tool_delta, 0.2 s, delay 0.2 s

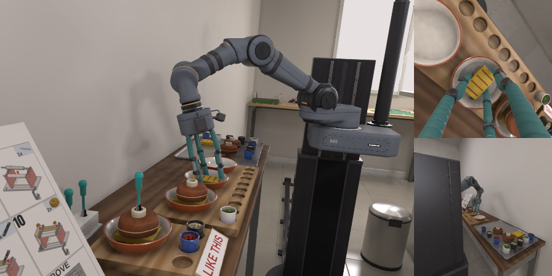R 24 314 875, 29 96 -7, 92 -30 -25, 59. Base. Camera 359, 1 22 98, 100 -5 0

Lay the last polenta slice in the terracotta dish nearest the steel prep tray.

R500500500500500500510
